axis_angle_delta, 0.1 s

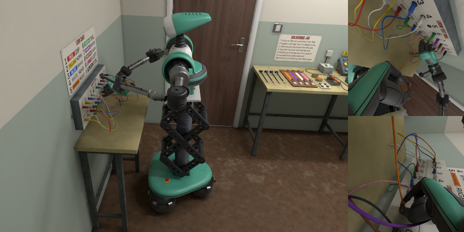R 531 14 925, 76 6 -65, -6 100 1, 0, tips 16 35 124, 16 56 125, 6 45 62, -10 43 56, -22 42 51. L 352 188 1103, -20 -98 3, -37 10 92, 0, tips 15 -36 124, 16 -58 126, 7 -45 63, -10 -43 55, -22 -41 51. Base. Camera 35 1625 1768, 1 -85 -52, -100 -3 4

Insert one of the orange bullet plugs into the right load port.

right position: 0.2 0.0 0.1; gripper: 0.0; thumb: 0.3 2.8 -1.2; index: 0.5 -2.8 -1.4; middle: 0.0 0.0 0.0; ring: 0.0 0.0 0.0; little: 0.1 0.0 0.0
left position: 0.0 0.0 0.0; gripper: 0.0; thumb: 0.2 -1.2 -0.4; index: 0.2 1.3 -0.4; ring: 0.0 0.0 0.0; little: 0.0 0.0 0.0
base: 0.0 0.0 0.0
